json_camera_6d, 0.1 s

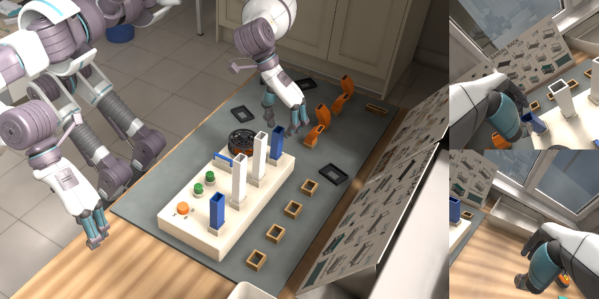R -289 165 1057, -2 73 68, 67 51 -54, 45, tips 22 26 153, 30 90 155, 6 91 155. L 152 -64 1354, -4 73 69, -84 -39 37, 34, tips 21 -31 153, 33 -85 155, 9 -85 154. Base. Camera 1077, 1 -73 -68
{"right": {"position": [-0.289, 0.165, 1.057], "rotation": [0.746, -0.443, 0.498, 0.666, 0.515, -0.540], "gripper": 0.045, "thumb": [0.022, 0.026, 0.153], "index": [0.030, 0.090, 0.155], "middle": [0.006, 0.091, 0.155]}, "left": {"position": [0.152, -0.064, 1.354], "rotation": [-0.535, 0.564, -0.629, -0.844, -0.391, 0.367], "gripper": 0.034, "thumb": [0.021, -0.031, 0.153], "index": [0.033, -0.085, 0.155], "middle": [0.009, -0.085, 0.154]}, "base": [0.000, 0.000, 0.000]}

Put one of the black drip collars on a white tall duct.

{"right": {"position": [-0.289, 0.165, 1.057], "rotation": [0.746, -0.442, 0.498, 0.666, 0.515, -0.540], "gripper": 0.045, "thumb": [0.021, 0.026, 0.153], "index": [0.030, 0.090, 0.154], "middle": [0.006, 0.090, 0.155]}, "left": {"position": [0.173, -0.078, 1.343], "rotation": [-0.571, 0.501, -0.650, -0.818, -0.415, 0.399], "gripper": 0.033, "thumb": [0.021, -0.031, 0.153], "index": [0.033, -0.085, 0.155], "middle": [0.009, -0.085, 0.155]}, "base": [0.000, 0.000, 0.000]}
